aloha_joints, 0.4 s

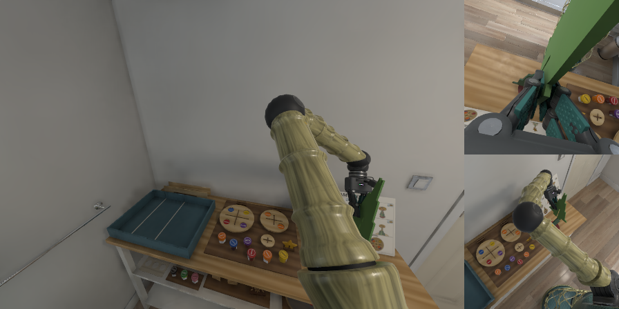R joints 123 18 -72 99 28 -81 -50, 320 -750 338, -42 39 -82, 67 74 0, 5. Torso joints 804. Camera 132 -49 828, 81 -43 -40, -47 -88 0
[2.155, 0.307, -1.256, 1.727, 0.494, -1.411, -0.873, 0.05, 0.804]

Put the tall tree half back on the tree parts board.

[2.106, 0.340, -1.207, 1.720, 0.529, -1.367, -0.869, 0.00, 0.804]
